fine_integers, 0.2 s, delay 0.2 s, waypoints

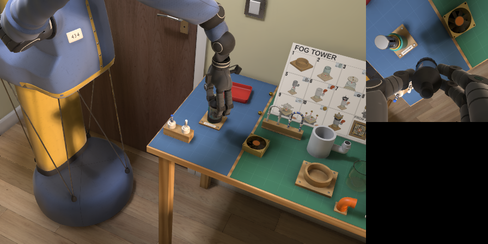R 767 -4 162, 0 1 -100, 83 -56 0, 38, tips 0 -33 176, 15 28 178, -15 26 178. Base. Camera 1231 -1044 1059, -38 66 -65, 85 53 4
76681,-403,16155,-27684,-14733,-84,3807,0,-3342,17632,1517,2788,17772,-1517,2642,17764,0,0,0

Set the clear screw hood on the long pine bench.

77208,-1253,8155,-28805,-12508,-120,2343,0,-1517,17106,1517,1280,17303,-1517,1237,17324,7,1,-1
